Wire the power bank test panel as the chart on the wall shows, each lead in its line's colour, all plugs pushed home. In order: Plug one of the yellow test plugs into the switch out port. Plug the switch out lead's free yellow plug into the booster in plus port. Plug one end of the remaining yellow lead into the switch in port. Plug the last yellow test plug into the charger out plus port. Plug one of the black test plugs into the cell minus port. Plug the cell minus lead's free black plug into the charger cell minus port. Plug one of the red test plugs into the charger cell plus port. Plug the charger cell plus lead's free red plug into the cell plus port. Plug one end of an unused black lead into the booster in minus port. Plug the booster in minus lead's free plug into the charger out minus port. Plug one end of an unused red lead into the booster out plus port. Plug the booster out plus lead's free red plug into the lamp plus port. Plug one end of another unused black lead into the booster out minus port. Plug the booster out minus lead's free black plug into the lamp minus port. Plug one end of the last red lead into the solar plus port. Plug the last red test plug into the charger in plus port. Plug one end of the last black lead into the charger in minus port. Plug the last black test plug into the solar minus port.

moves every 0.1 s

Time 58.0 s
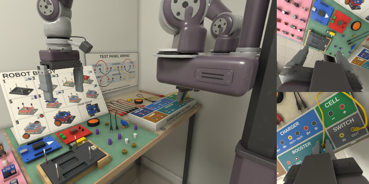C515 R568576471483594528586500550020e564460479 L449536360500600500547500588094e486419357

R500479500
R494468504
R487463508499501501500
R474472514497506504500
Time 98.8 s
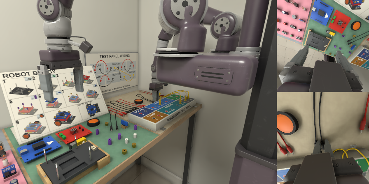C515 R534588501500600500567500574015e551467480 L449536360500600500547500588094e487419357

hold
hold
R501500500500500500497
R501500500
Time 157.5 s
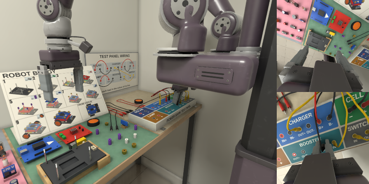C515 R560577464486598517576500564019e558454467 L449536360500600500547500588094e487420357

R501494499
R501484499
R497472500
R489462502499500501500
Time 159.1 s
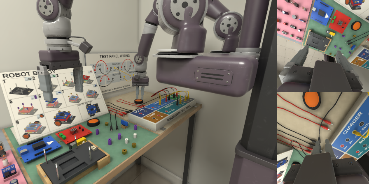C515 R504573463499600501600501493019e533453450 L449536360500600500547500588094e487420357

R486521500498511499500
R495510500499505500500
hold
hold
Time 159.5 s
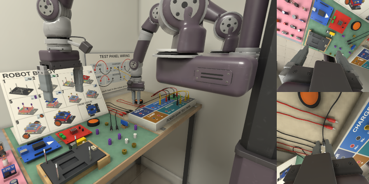C515 R501578464501600500598499482019e530460450 L449536360500600500547500588094e487419357

hold
hold
R501514495500501500497
R501526490500501500496
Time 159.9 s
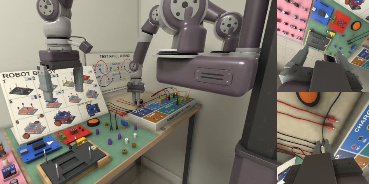C515 R501582462501600500598499481015e530462450 L449536360500600500547500588094e487420357

R502526491
R502518497500500501500
R502509500
R501504500
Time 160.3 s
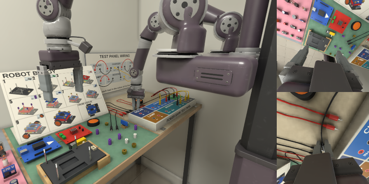C515 R501589461500600500598500481015e528469449 L449536360500600500547500588094e487420357

R501501500500500500503
hold
hold
R501499500500500501497
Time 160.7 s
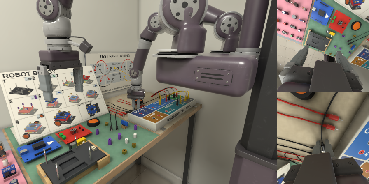C515 R500589461500600500598500481018e528470449 L449536360500600500547500588094e487420357

hold
hold
R501499500500500500497
hold
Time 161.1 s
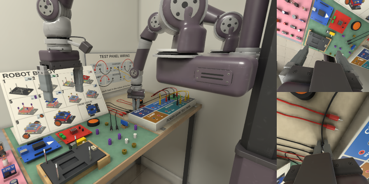C515 R500589461500600500598500481012e528470449 L449536360500600500547500588094e487420357

R501499500500500500497
hold
hold
hold
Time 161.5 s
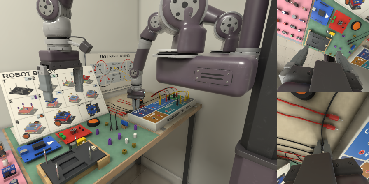C515 R500589461500600500598500481011e528470449 L449536360500600500547500588094e487420357

R501495500
R501492500
R502494500
hold
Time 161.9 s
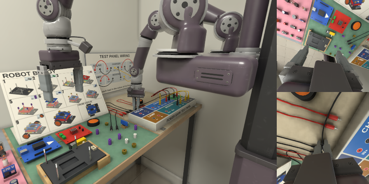C515 R501587461500600500598500481011e528468449 L449536360500600500547500588094e487420357

R501499500
hold
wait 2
R502487501501494501500
R504476504502487502500
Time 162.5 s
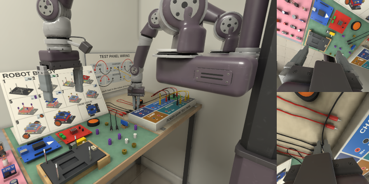C515 R501584461499600501599501487011e529466449 L449536360500600500547500588094e487420357

R512478513503477503500
R519487523504468504500
R523495529505465504500
R524499530507464504500
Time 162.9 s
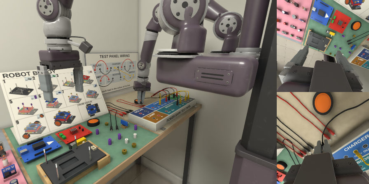C515 R508579471491599505594506532011e534458454 L449536360500600500547500588094e487420357

R526501529508464503500
R526502524509465502500e522502514 Le499500500
R520504513508470501500
R513504502507477501500
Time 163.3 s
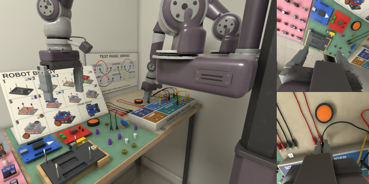C515 R518581479485598511569503572011e542458460 L449536360500600500547500588094e487420357

R509500496504487501500
R508496494
R507493495
R508492494500500499500
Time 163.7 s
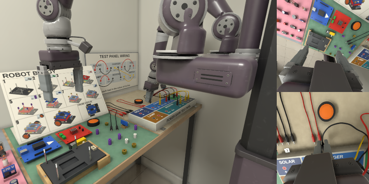C515 R519579477482598513563501578012e548458457 L449536360500600500547500588094e487419357

R510491493
R511492491
R512493491499501498509
R510494493
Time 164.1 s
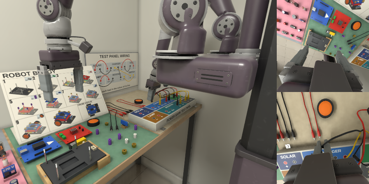C515 R523576475483598513563501577012e552456453 L449536360500600500547500588094e487419357

R508495494499500499500
R505495496
R502488498
R502477499
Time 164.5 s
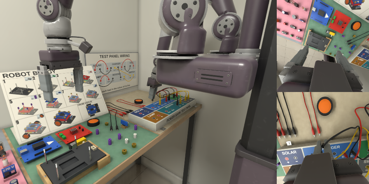C515 R524572474483598513563501578012e553452453 L449536360500600500547500588094e487420357

R507467495500501500500
R515463491499502500500
R528470493500502500500e510466501 Le501500500
R538485498501503499500e509478509 Le502501500
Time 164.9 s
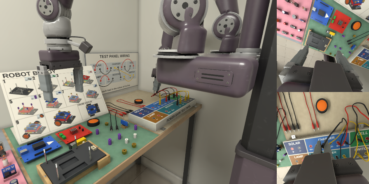C515 R533559471483598513565501576012e557438451 L449536360500600500547500588094e487420357

R534510502e503503515
R525528503500502499500
R514530502500503499500
R506522500501503500500
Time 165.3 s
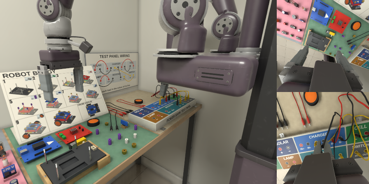C515 R541569472485598514568500574012e557443457 L449536361500600500547500588094e487420357

R502511499
hold
hold
hold
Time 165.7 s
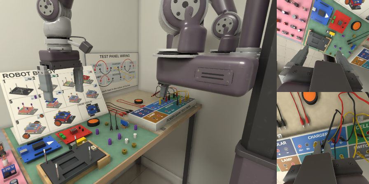C515 R541571471485598515568499573012e556446458 L449536360500600500547500588094e487420357

hold
R498486503
R496472504
R500468500
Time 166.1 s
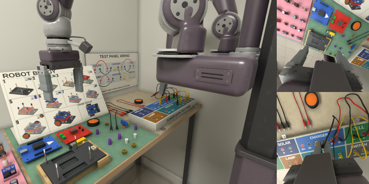C515 R540563473485598515568500573012e557441456 L449536360500600500547500588094e487420357

R507473494
R513483490
R514493489
R510499492
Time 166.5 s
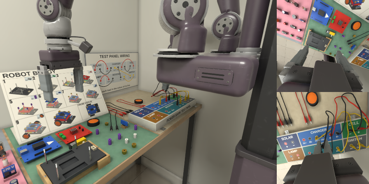C515 R544557469485598515568499573012e561433453 L449536360500600500547500588094e487420357

hold
hold
hold
hold
R501515500
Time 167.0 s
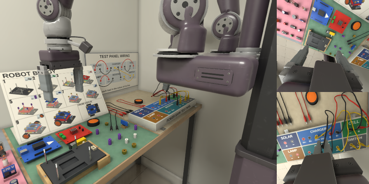C515 R545558468485598515568499573012e562433452 L449536360500600500547500588094e487420357

R501529500
R501531500
R501523499
R501512499
